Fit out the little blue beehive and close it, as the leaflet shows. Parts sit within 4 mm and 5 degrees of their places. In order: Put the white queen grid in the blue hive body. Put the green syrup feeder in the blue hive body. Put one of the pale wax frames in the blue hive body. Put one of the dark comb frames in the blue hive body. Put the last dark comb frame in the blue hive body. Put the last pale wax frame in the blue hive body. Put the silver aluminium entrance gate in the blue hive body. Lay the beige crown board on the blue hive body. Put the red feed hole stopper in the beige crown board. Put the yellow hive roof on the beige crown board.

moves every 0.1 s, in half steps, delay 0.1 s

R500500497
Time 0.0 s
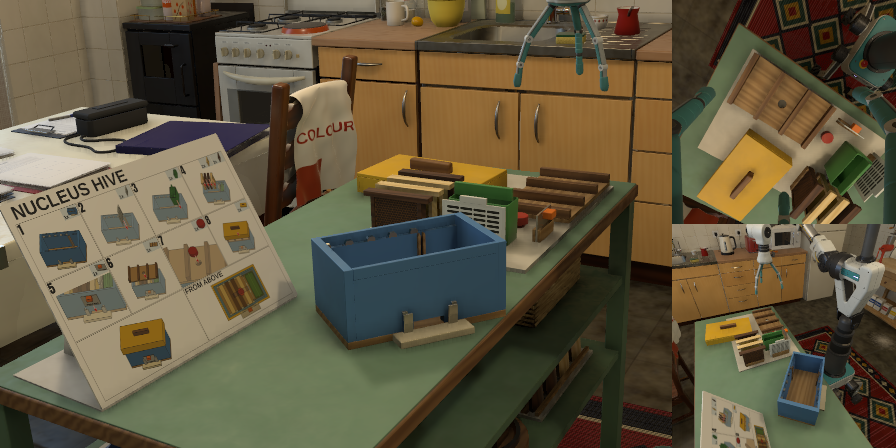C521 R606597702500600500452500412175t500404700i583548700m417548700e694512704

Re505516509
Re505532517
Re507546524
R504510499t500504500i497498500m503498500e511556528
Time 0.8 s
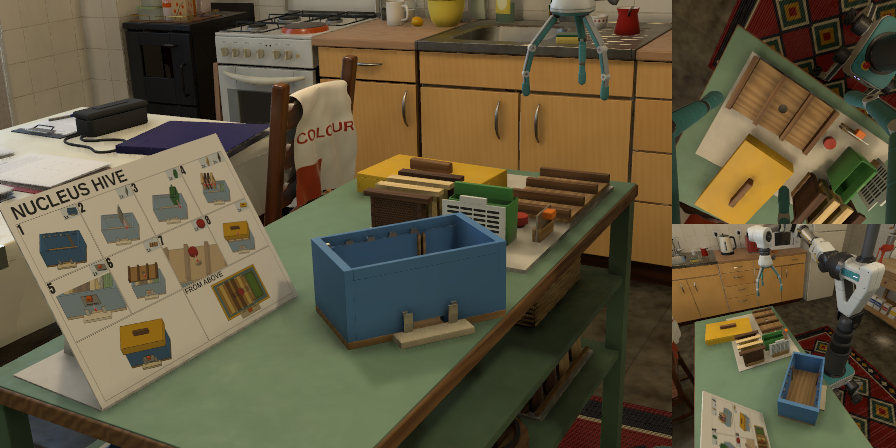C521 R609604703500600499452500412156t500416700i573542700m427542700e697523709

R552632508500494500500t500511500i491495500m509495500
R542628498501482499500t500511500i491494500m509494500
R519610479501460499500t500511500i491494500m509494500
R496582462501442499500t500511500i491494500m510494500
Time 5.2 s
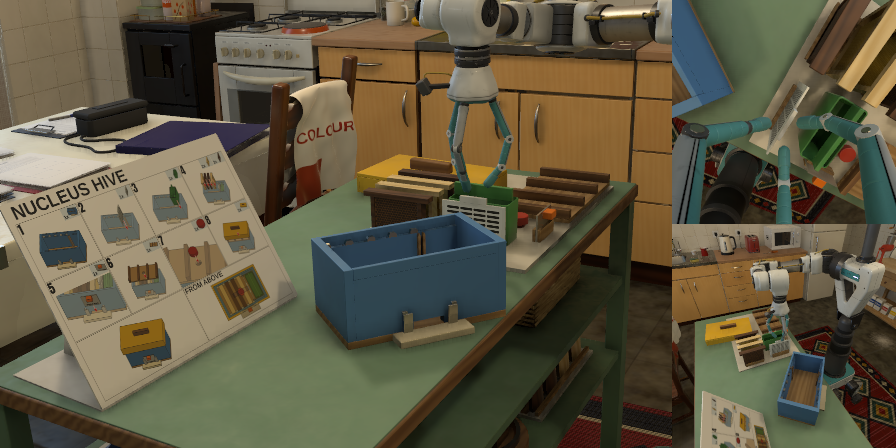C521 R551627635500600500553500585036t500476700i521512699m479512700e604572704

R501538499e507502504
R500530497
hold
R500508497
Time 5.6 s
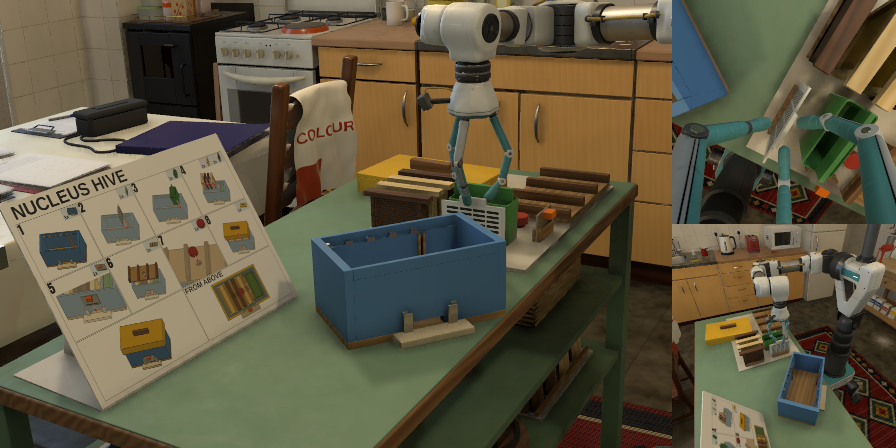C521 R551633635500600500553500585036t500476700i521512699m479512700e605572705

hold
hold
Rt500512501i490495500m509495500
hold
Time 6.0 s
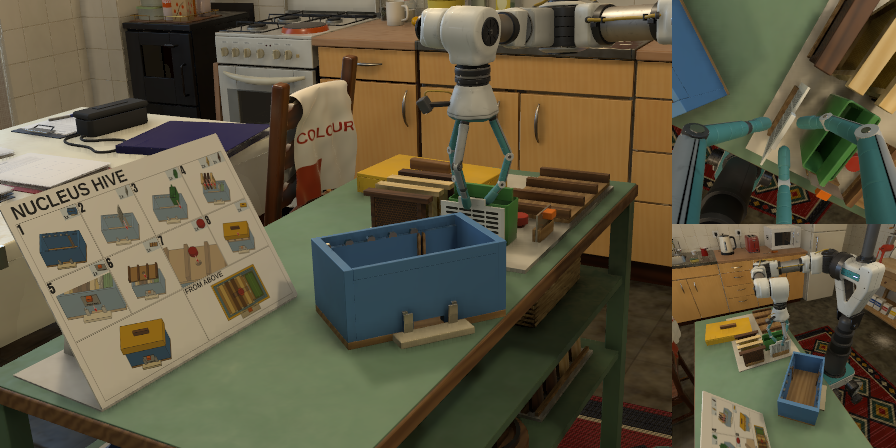C521 R551634635500600500553500585035t500477700i521512699m480512700e605573705

Rt500513500
Rt500508499
hold
Rt500506498i499498500m501498499
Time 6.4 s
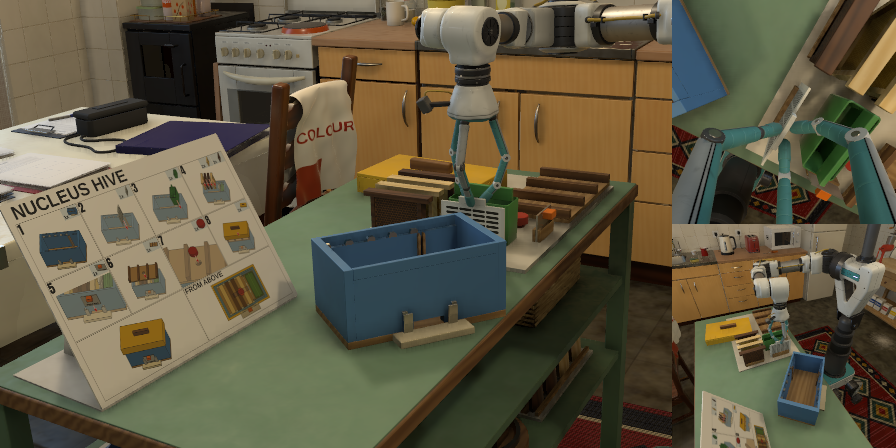C521 R551634635500600500553500585012t500491700i512508700m488508700e605573705

Rt500507498i499497500m502497499
Rt500509497i499496500m502496499
Rt500509497i498494499m503494499
Rt500509496i498493498m503493498
Rt500510496i498492498m503492498
hold
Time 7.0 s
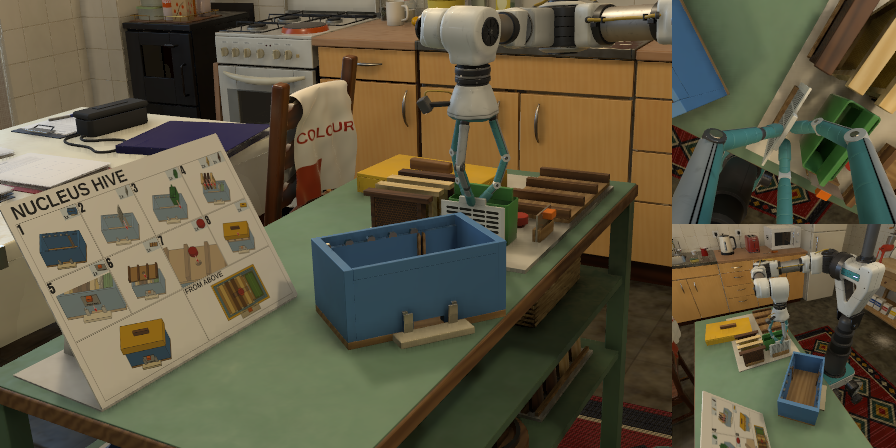C521 R551634635500600500553500585010t500493700i512508700m489508700e605573705

hold
R501472496
R501440496
R500402494e492434500
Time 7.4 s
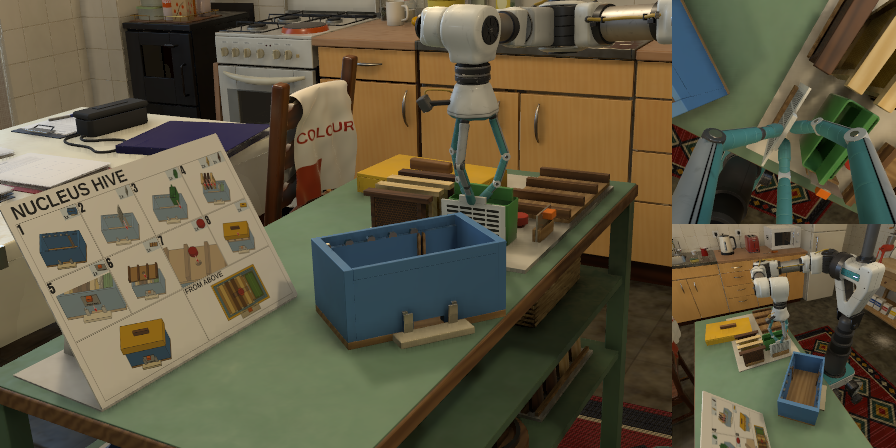C521 R551632635500600500553500585010t500493700i512507700m489507700e605573705

R499384496500502500500e493410498
R484376498500510500500e492390494
R470382501500522500500e492394489
R455404502501532499500e482416478
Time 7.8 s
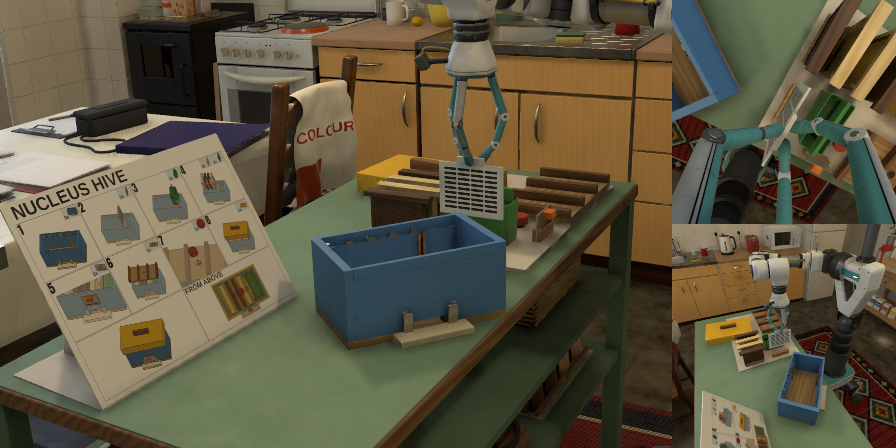C521 R550613635500600500555501583010t500493700i512507700m489507700e603560705

R442430503501540499500e478442474
R436456503500542500500e478462474
R435472504500544500500e474478473
R436482503500544500500e475486474
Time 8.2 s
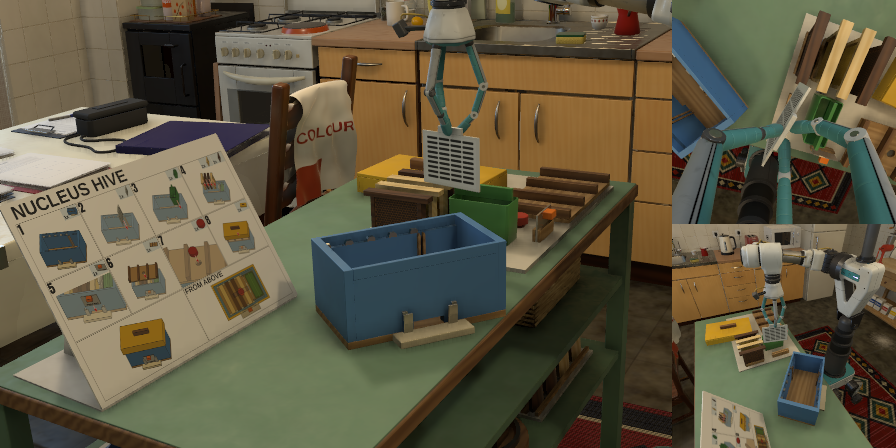C521 R540601636501600500572500569010t500493700i512507700m489507700e600548700

R436488503500544500500e472488471
R433490503501544501500
R436492503501544501500
R448506503501538501500
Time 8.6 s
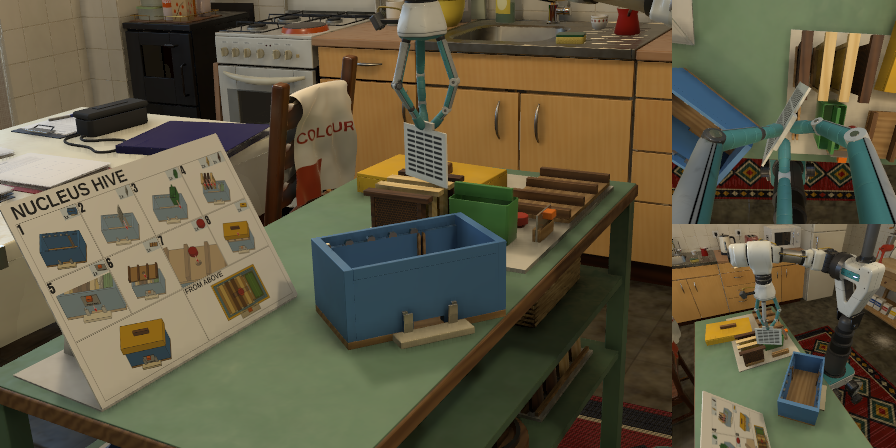C521 R529599637501600499587500549010t500493700i512507700m489507700e595546695

R460522502501530501500
R477524500
R490514498
hold
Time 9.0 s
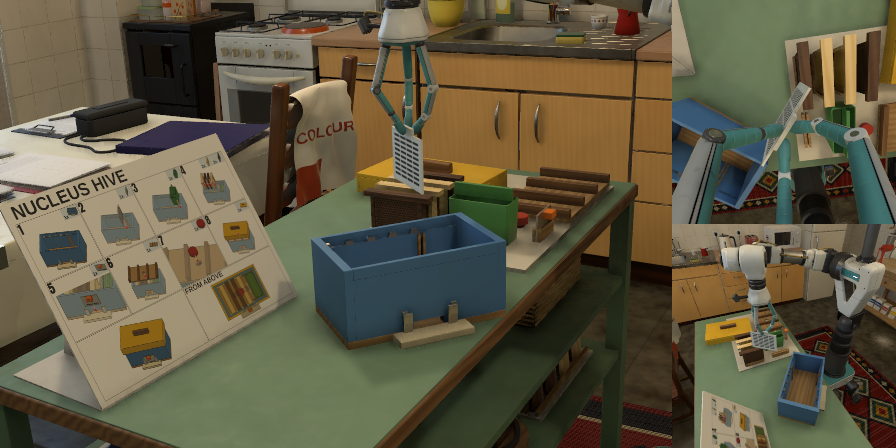C521 R523601638501600500594500534010t500493700i512507700m489507700e591546692

hold
hold
B498503500
B492511500
B484522500
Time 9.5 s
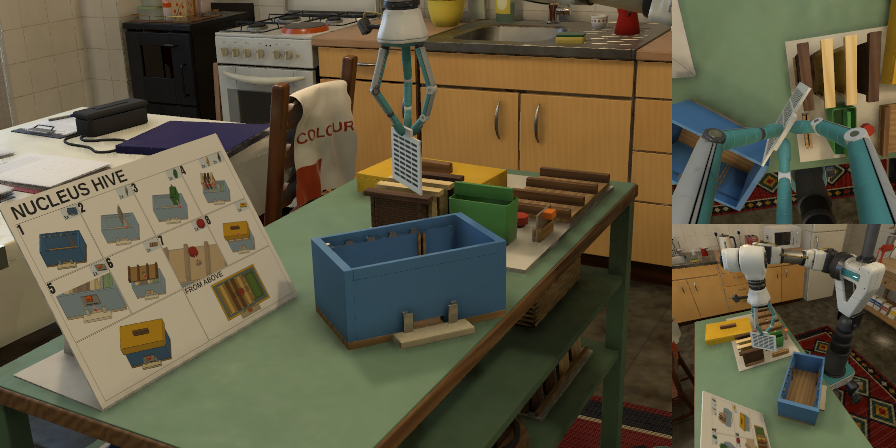C521 R523602638500600500594500534010t500493700i512507700m489507700e591546692

B476533500
B469543500
B464549500
B462552500
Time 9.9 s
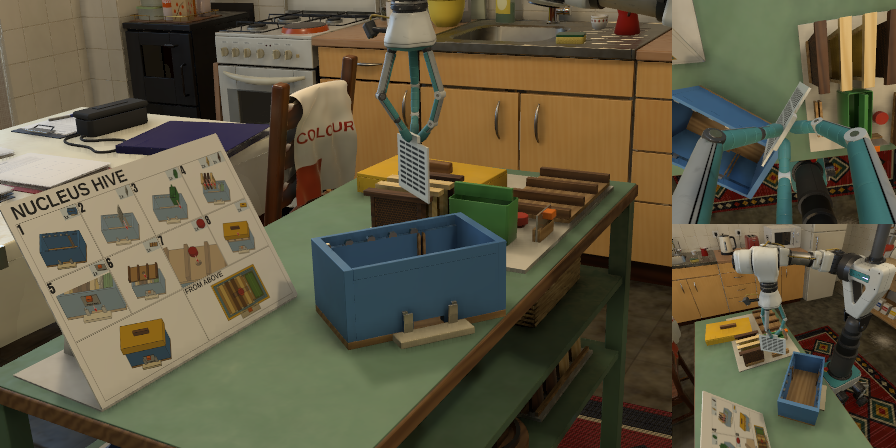C521 R525602623500600499594500534010t500493700i512507700m489507700e592546675

B462550500
B465546500
B470540500
R504502507 B476531500
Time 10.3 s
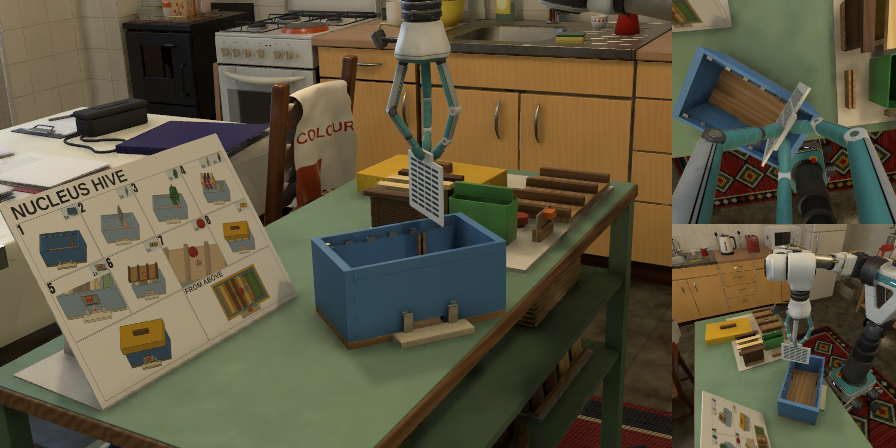C521 R528602595500600500594500534010t500493700i512507700m489507700e596546650

B484521500
B493509500
hold
hold
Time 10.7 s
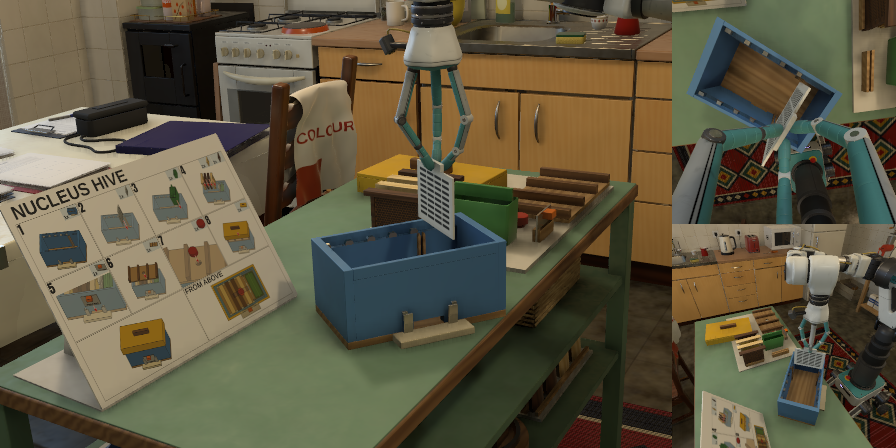C521 R530602583500600501594500534010t500493700i512507700m489507700e599546639

hold
hold
hold
hold
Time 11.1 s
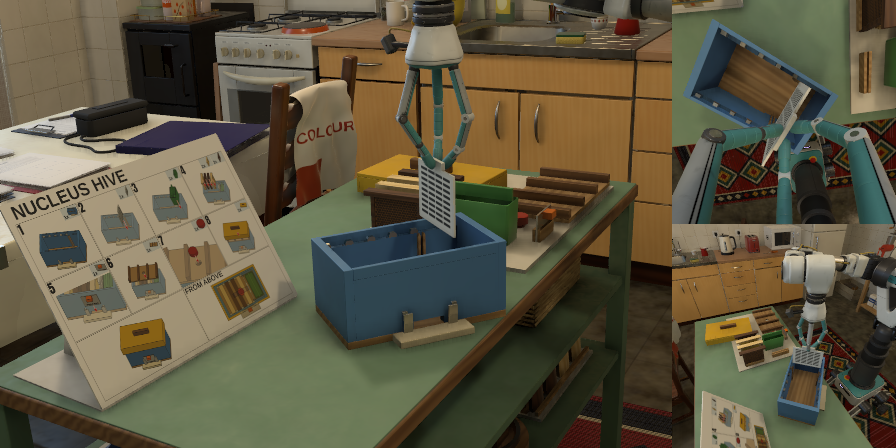C521 R530602586500600500594500534010t500493700i512507700m489507700e599546640

hold
hold
hold
hold
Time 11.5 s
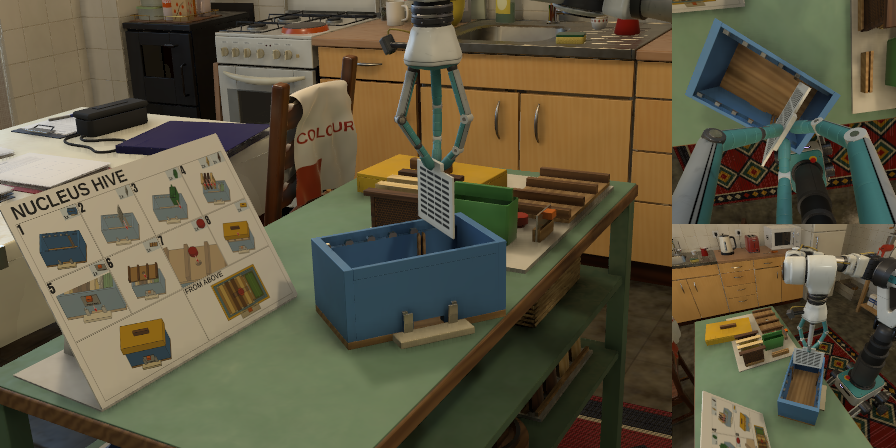C521 R530602585500600500594500534010t500493700i512507700m489507700e599546639

R501510499
R503518500503502500500
R503530500
R501534499
R501534499500500500500
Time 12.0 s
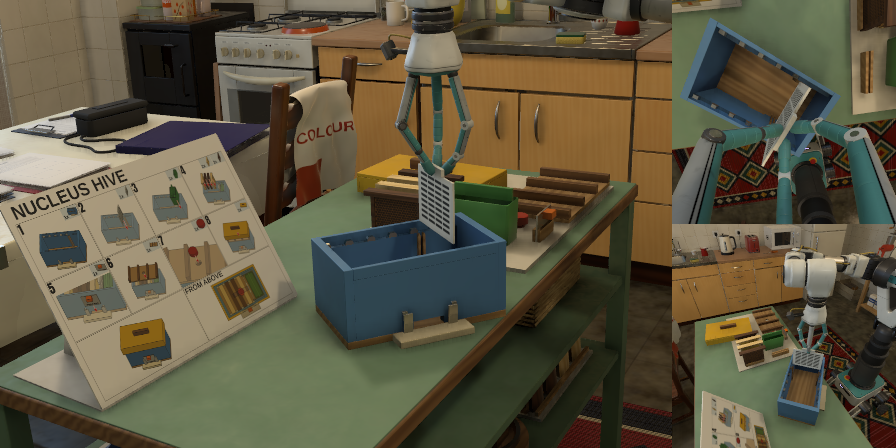C521 R530605585500600501594499533010t500493700i512507700m489507700e599547639

R500530497
R501526499
R501522496
R501516499
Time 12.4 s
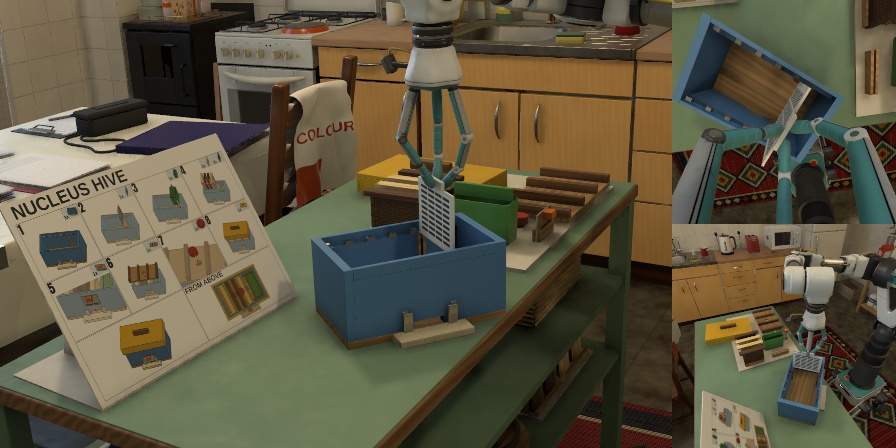C521 R530610585500600501594499533010t500493700i512507700m489507700e599550640

R500508497
hold
hold
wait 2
R501516499
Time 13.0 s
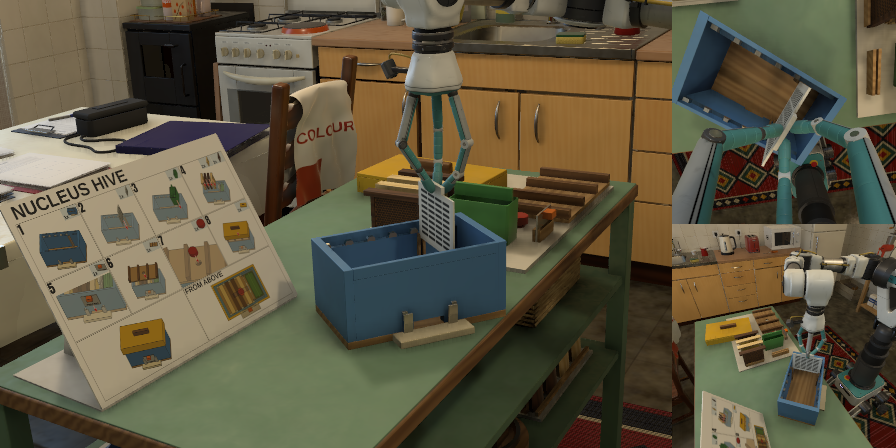C521 R530611585500600501594499533010t500493700i512507700m489507700e599551640

R501536499
R503562497
R501580496
R501586496
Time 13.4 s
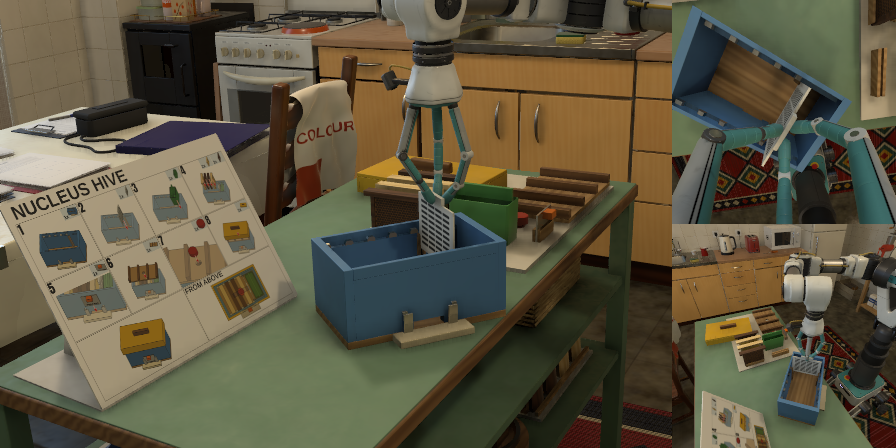C521 R530617586500600501594499533010t500493700i512507700m489507700e599553640

R500582497
R501566499
R501548499
R503532497
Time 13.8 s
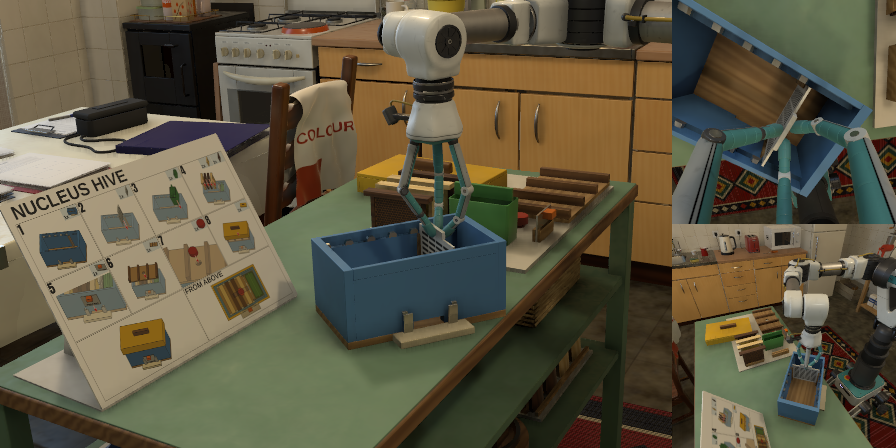C521 R530630586501600501594499533010t500493700i512507700m489507700e599560641

R501520496
hold
R500506497
hold
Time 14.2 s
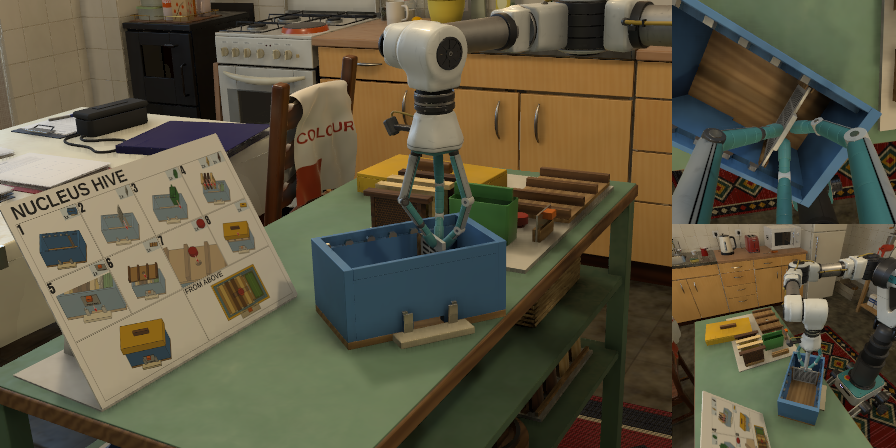C521 R530633585500600501594500533010t500493700i512507700m489507700e599562641

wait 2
Rt500489500i509505500m491505500
Rt500490499i512507500m488507500
Rt500491498i512508499m488507499
Rt500496500i506504500m494504500
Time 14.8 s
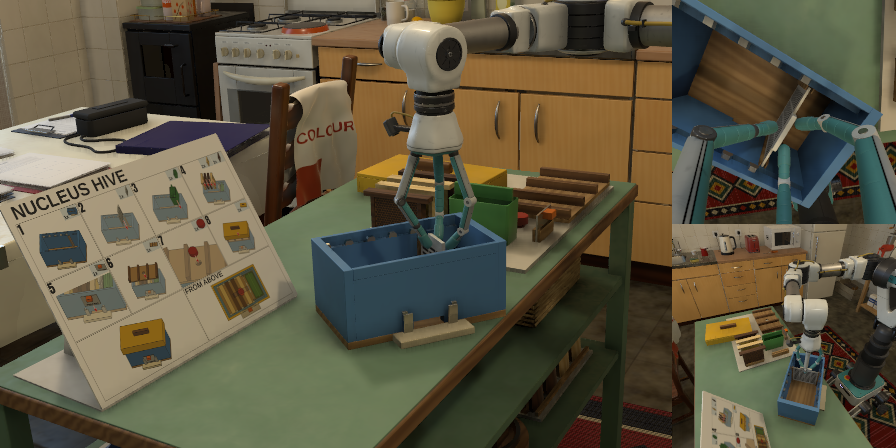C521 R530633585500600501594499533031t500484699i521512700m479512699e599562641

Rt500500501i500499500m500500501
Rt500502502i497498501m503498501
Rt500503501i497498500
hold
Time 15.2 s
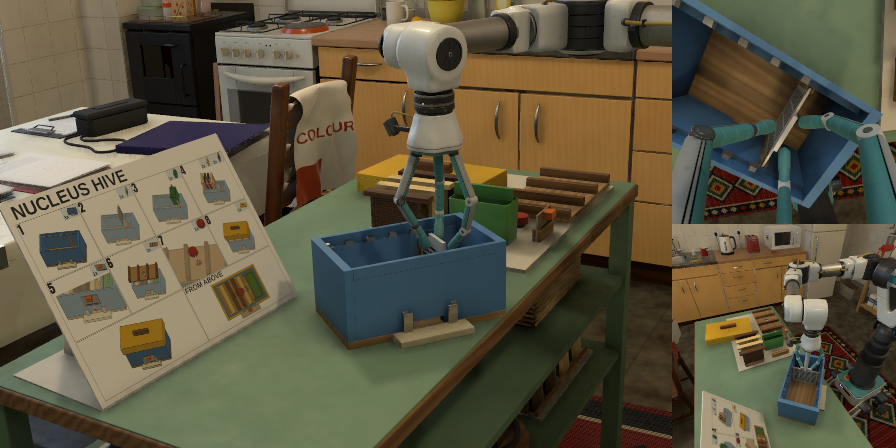C521 R530633585500600501594500533032t500483700i522513700m478513700e599562641

hold
hold
hold
R503470503
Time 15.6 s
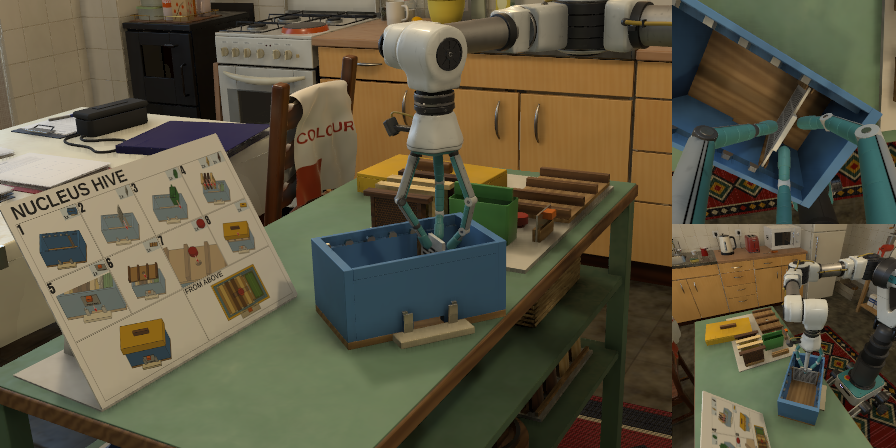C521 R530633585500600501594500533030t500484700i521512699m479512700e599562641

R507442513500496500500
R520434544500486500500
R535452577500476500500
R546478606500470500500
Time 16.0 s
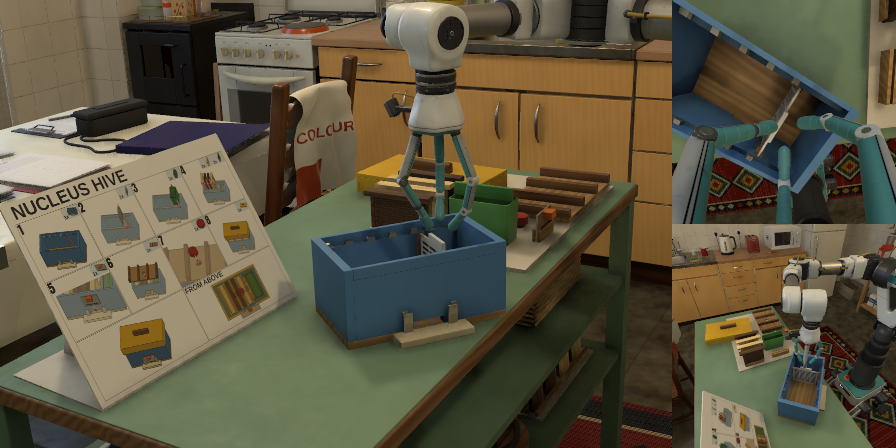C521 R532625589500600501593500537030t500484700i521512699m479512700e601559643

R550496621500468500500
R553504624500466500500
R553506624500464500500
R551506623500464500500
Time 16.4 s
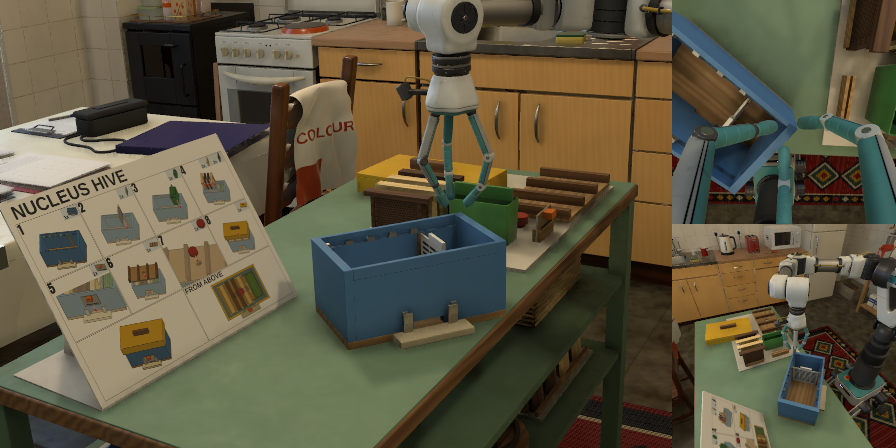C521 R540624609500600500584500554030t500484700i521512699m479512700e614558654

R551508623500464500500
R551508623501464499500
R551508623501464499500e587498538
R551506623501466499500
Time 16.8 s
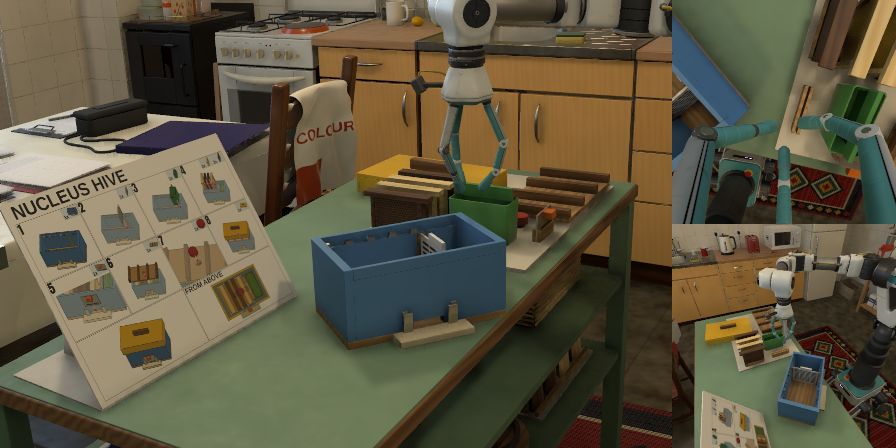C521 R548625630500600500571500570030t500484700i521512699m479512700e629560663

R550504618500466500500
R545506604500470500500
R535504583500476500500
R523504550
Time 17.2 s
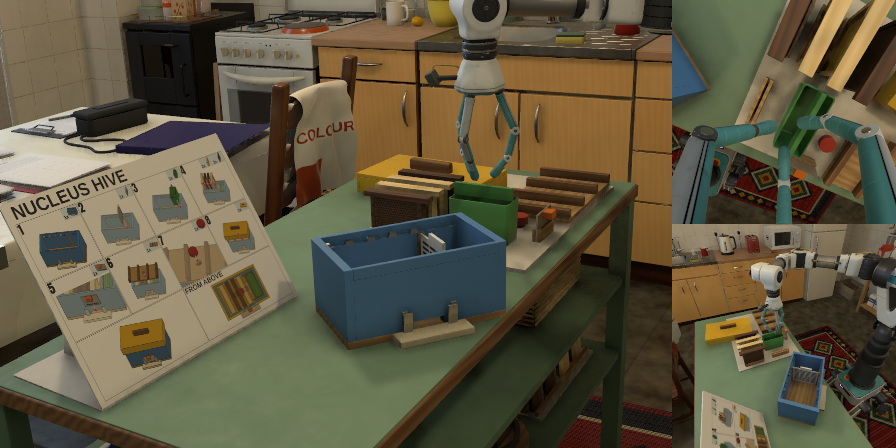C521 R556626650500600499557501582030t500484700i521512699m479512700e642559668

R511502523501492499500
hold
R500500497
hold
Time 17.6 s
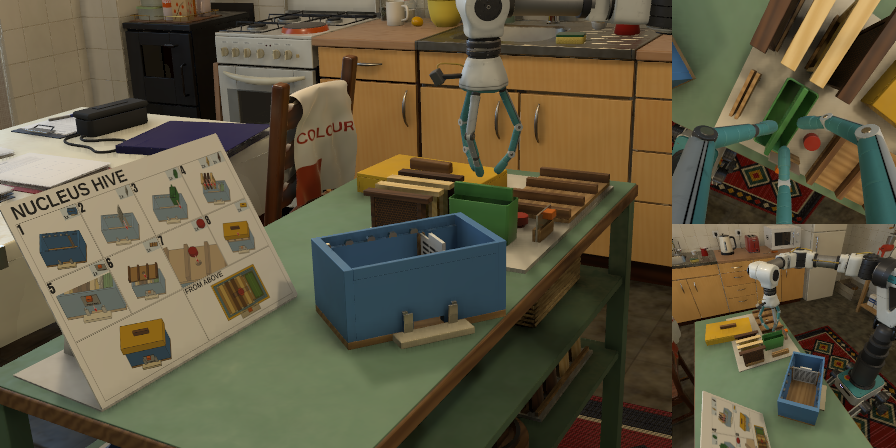C521 R558626655500600500553500585030t500484700i521512699m479512700e646560669

hold
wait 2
R499500496
hold
hold
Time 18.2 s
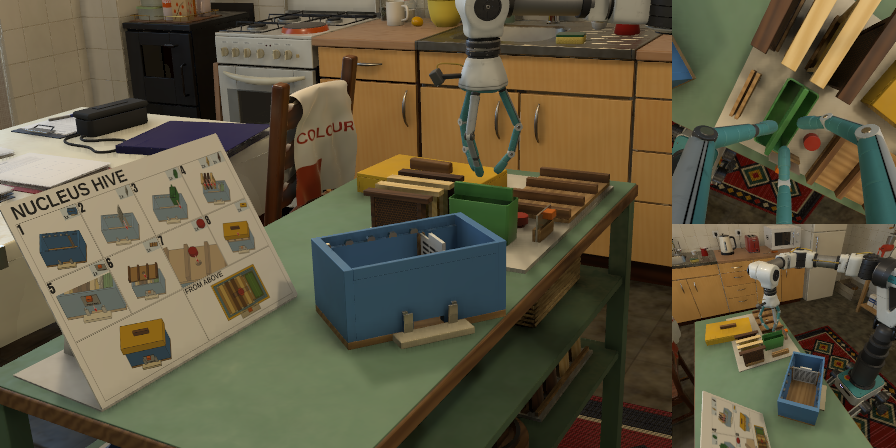C521 R558626654500600500553500585030t500484700i521512699m479512700e646560669

hold
hold
R501512496t500491500m499500500
R501524496t500490500i501500500
R503538497
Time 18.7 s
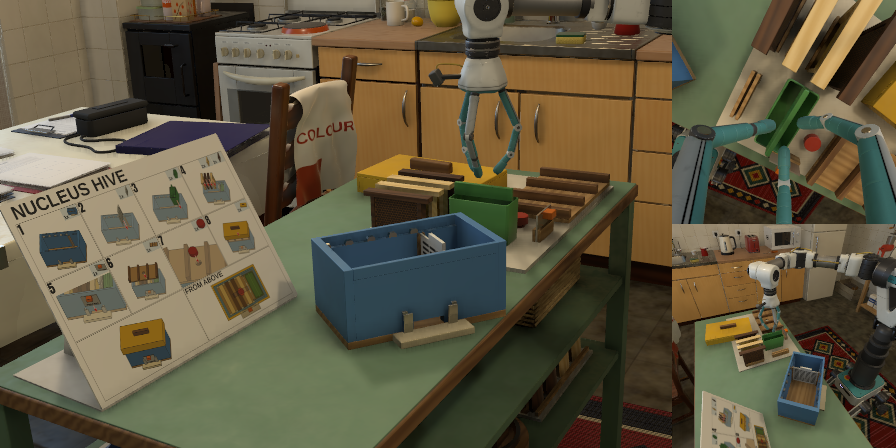C521 R558627654500600500553500585034t500479700i521512699m479512700e645560669

R501542499
R501538499
R500528497
R500516497
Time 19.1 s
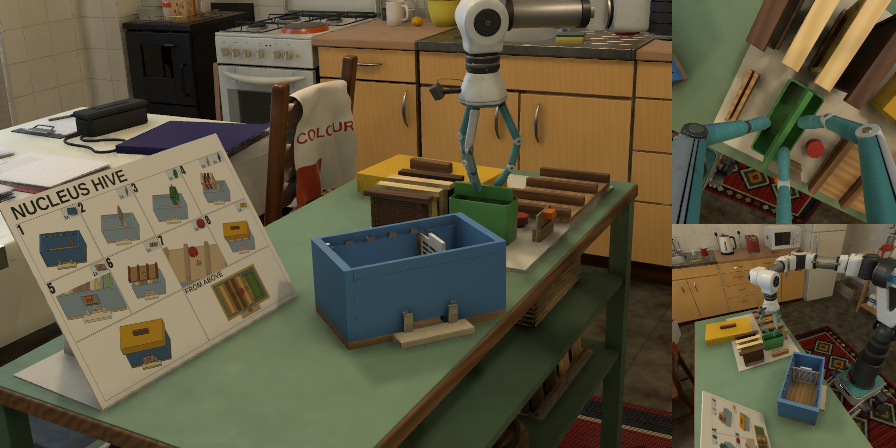C521 R558633654500600500553500585038t500475700i522512699m478512700e646562669

hold
hold
hold
hold
Rt500512501i491495500m508495500
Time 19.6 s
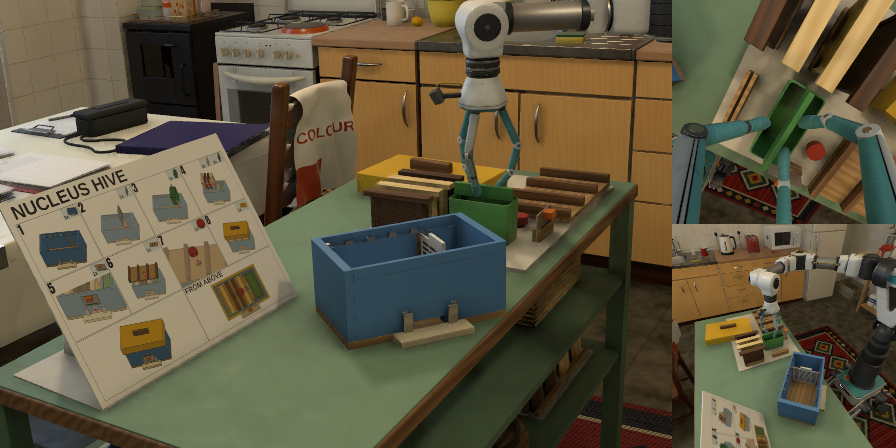C521 R558634654500600500553500585038t500475700i522512699m478512700e646563669

hold
Rt500514500
Rt500509499
Rt500506499
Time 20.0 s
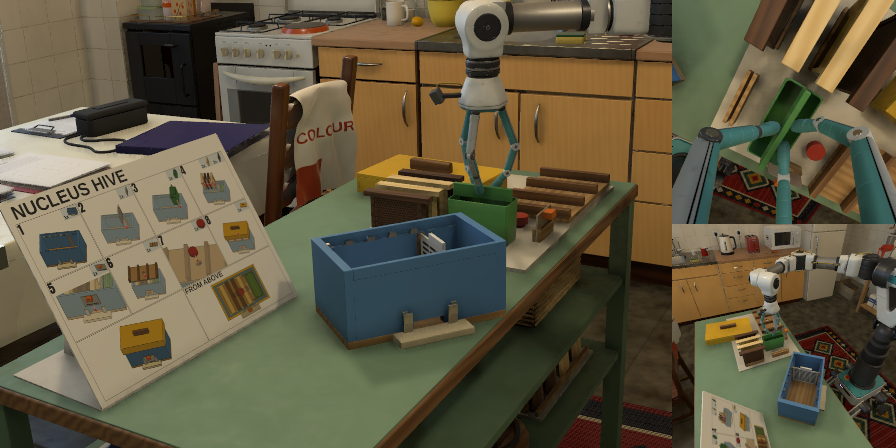C521 R558634654500600500553500585016t500489701i514508700m486508700e646563669

Rt500508497m502499499
Rt500510496i499498500m503498499
Rt500512495i499497499m503496498
Rt500512495i498494499m503494498
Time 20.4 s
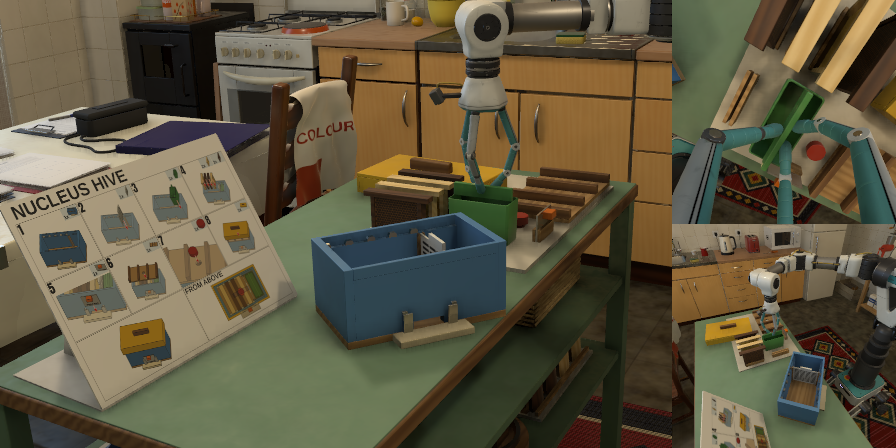C521 R558635654500600500553500585015t500493699i514510700m486510700e646563669

Rt500512496i498492499m503492498
Ri497490498m503490498
hold
hold
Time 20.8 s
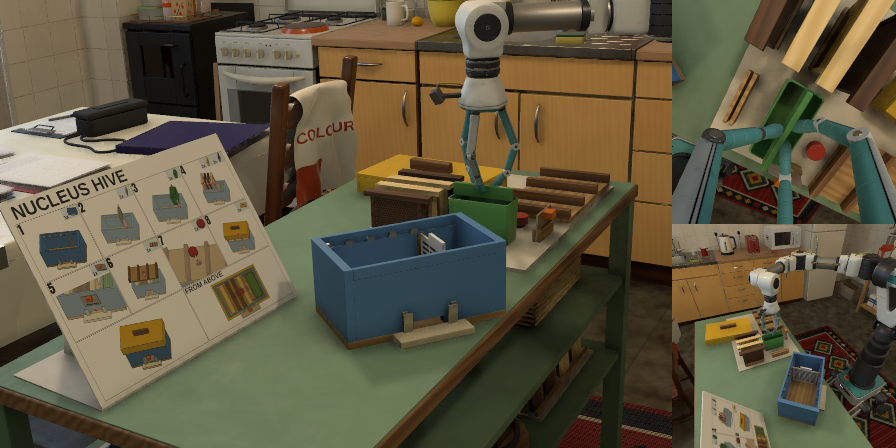C521 R558635654500600500553500585014t500493700i514509700m486509699e646563669

R501468496
R499436493500502500500
R496400482500504500500
R492384469500508500500e483450494
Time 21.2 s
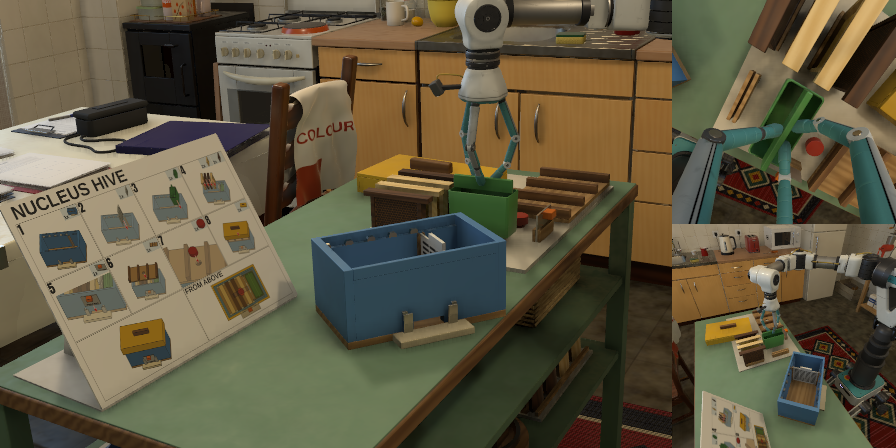C521 R558629654500600500553500585014t500493700i514509700m486509699e646562669

R487384449500514500500
R480392430500520500500
R473412406500526500500
R470432391501530499500
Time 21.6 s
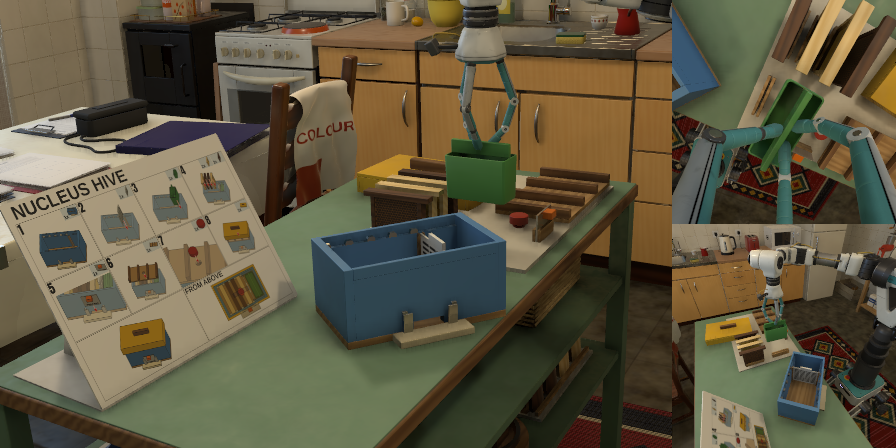C521 R555610646500600500560500580014t500493700i514509700m486509699e642554667

R466454378501534499500
R464470373501536499500
R464480371500538500500
R463484369500538500500
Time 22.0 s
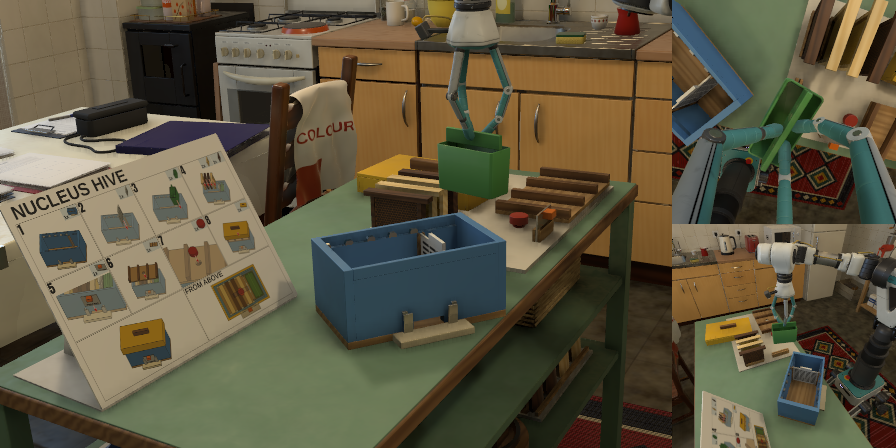C521 R549602626500600500574499567014t500493700i514509700m486509699e630549662

R463486369499538501500e423480452
R463486369499536501500e425478448
R464488371499536501500e426478443
R466490375500536500500
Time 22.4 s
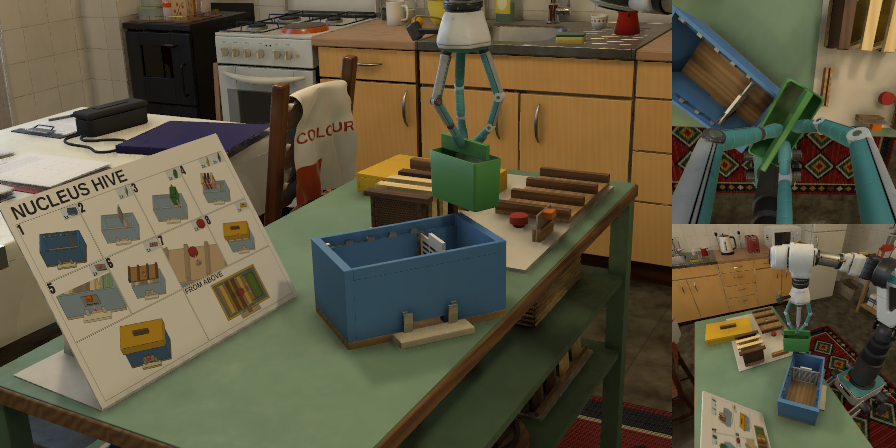C521 R543600605500600500587500549014t500493700i514509700m486509699e617546654

R471506398500530500500
R480520427500520500500
R489522460
R497514483499504501500
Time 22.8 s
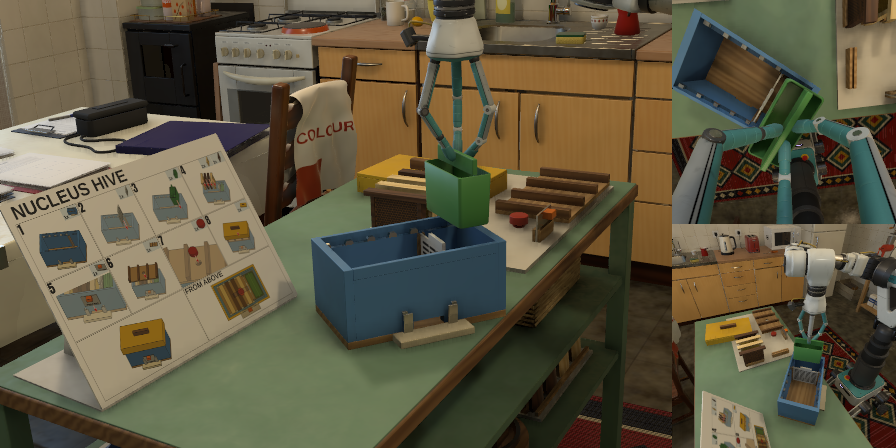C521 R538601589501600500594499535014t500493700i514509700m486509699e606544645

hold
hold
hold
hold
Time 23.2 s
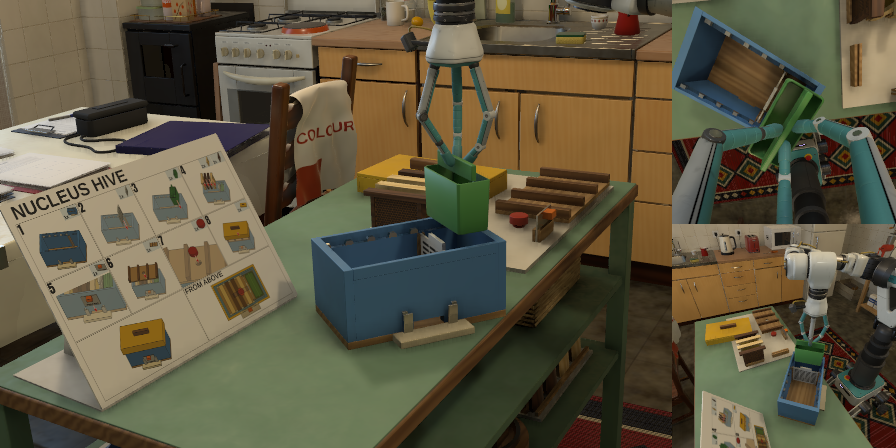C521 R538602588500600500594500534014t500493700i514509700m486509699e605545645

hold
hold
R501502499
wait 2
R504508499504502499500
R504514499504504499500
R504522499
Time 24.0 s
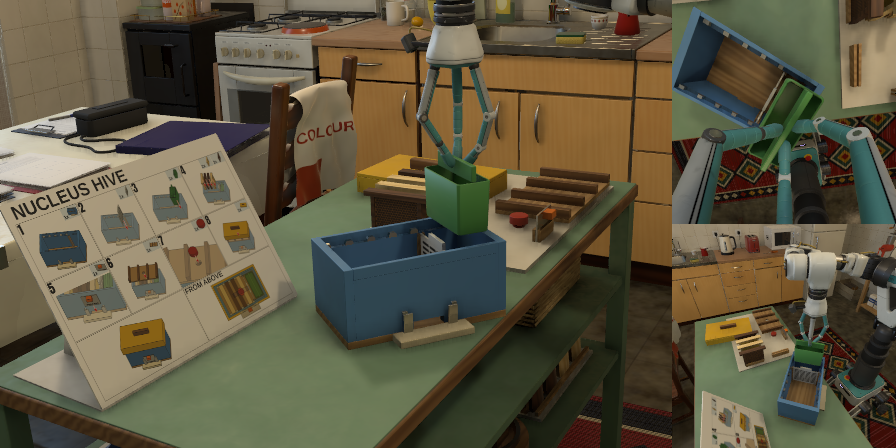C521 R538603589500600500594500534014t500493700i514509700m486509699e605545645

R501528499501502499500
R501544499
R503562497
R501578496
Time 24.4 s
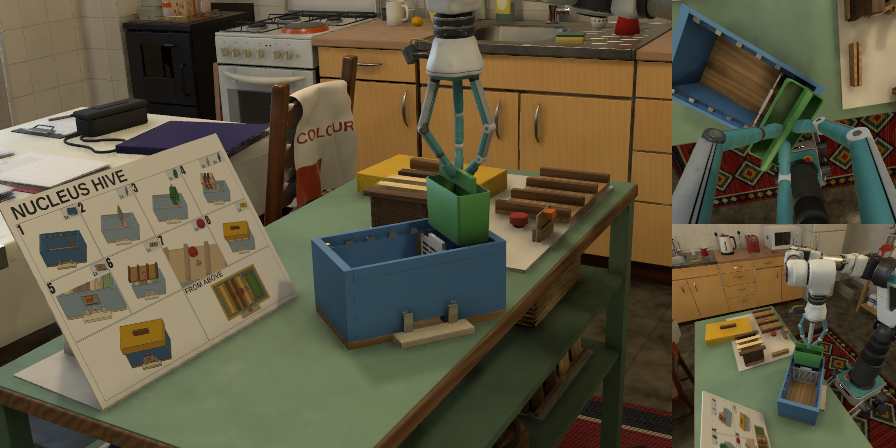C521 R538608589501600501595499532014t500493700i514509700m486509699e605547645

R500584497
R500580497
R500570497
R503560497
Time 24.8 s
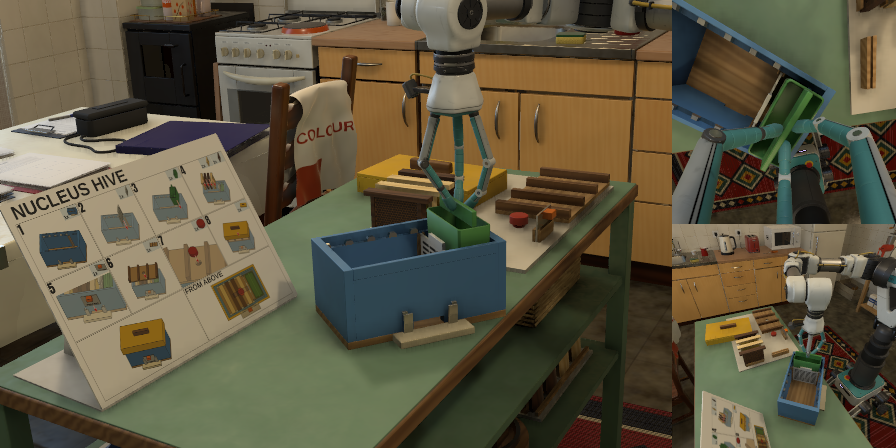C521 R538621589501600501595498532014t500493700i514509700m486509699e604554646

R503550497
R503544497
R500538497
R500534497
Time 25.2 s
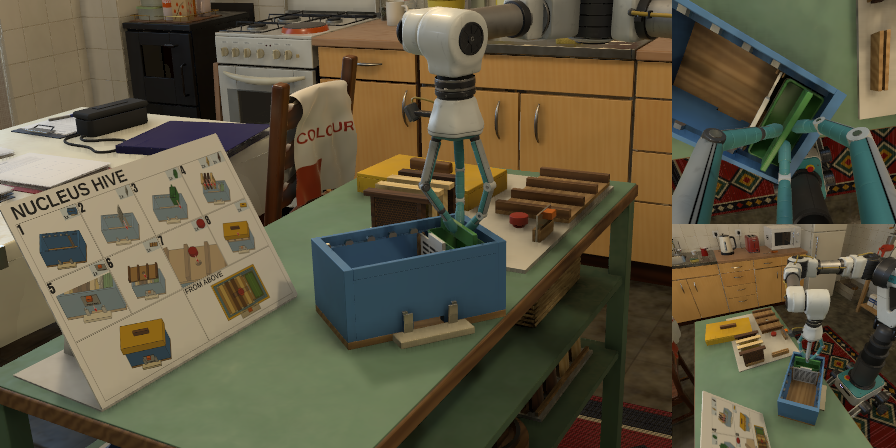C521 R539629589501600501595498532014t500493700i514509700m486509699e604558646

R500526497
R500516497
hold
hold
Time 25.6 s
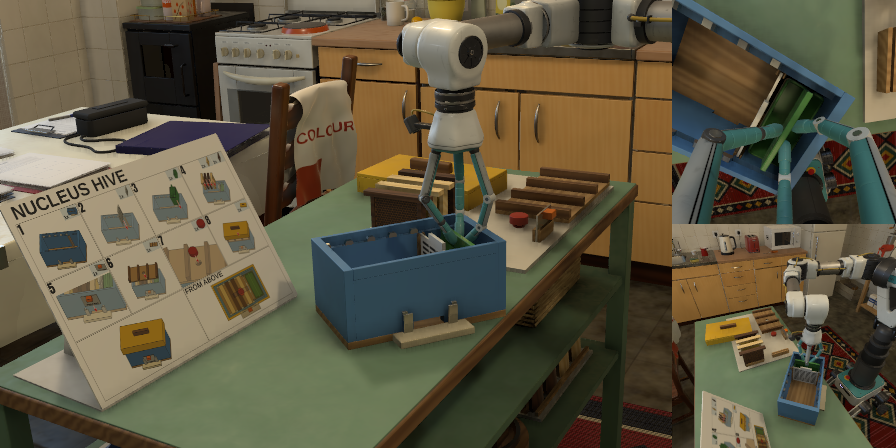C521 R538634589501600501595498532014t500493700i514509700m486509699e604561646

hold
Rt500489499i513507500m487507500
Rt500491498
Rt500492497i512508499m488508499
Rt500496501i503502500m497502500
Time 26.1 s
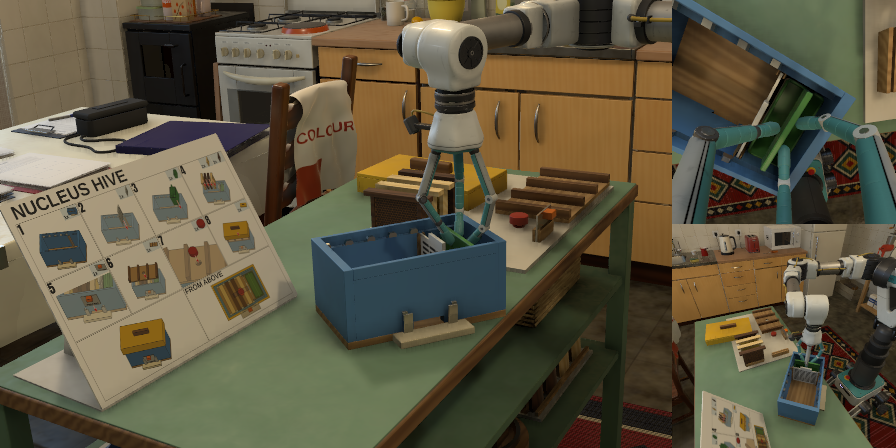C521 R538634589501600501595499532033t500485698i523513700m477514699e604561646

R501502499t500499502i498499500m502499500
Rt500502502i497497501m503497501
Ri497498500
hold
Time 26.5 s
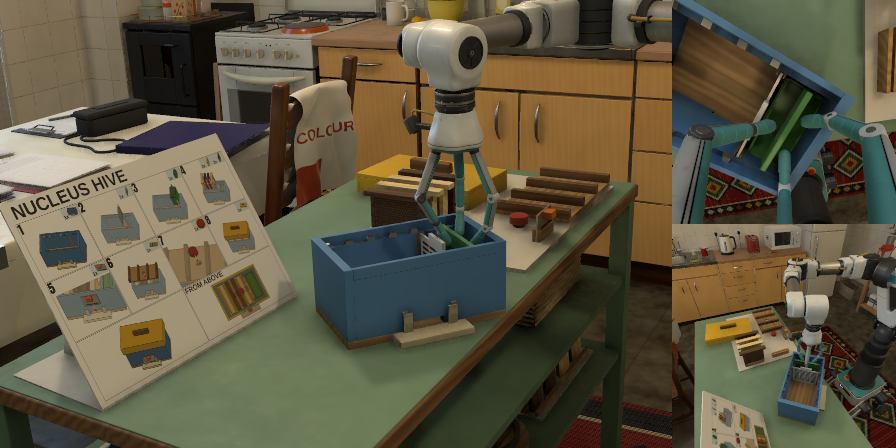C521 R538634589501600501595499532037t500483699i524515700m476515699e604561646

hold
hold
R498478510500498500500
R497458528500492500500
R489456566500484500500
